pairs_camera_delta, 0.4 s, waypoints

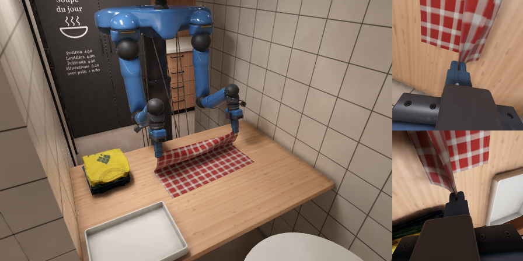R -174 112 1137, 3 98 22, 53 17 -83, 2. L 218 0 1367, 13 95 29, -51 -19 84, 3. Base. Camera 829, 1 -86 -52

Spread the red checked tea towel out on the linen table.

R: position x=+29 y=+46 z=-27 rotation rx=+7.1 ry=-1.5 rz=+3.5 grip=-2 | L: position x=+25 y=+38 z=-23 rotation rx=+4.8 ry=-1.4 rz=+2.4 grip=+3 | base forward=+0 left=+0 turn_left=+0.0
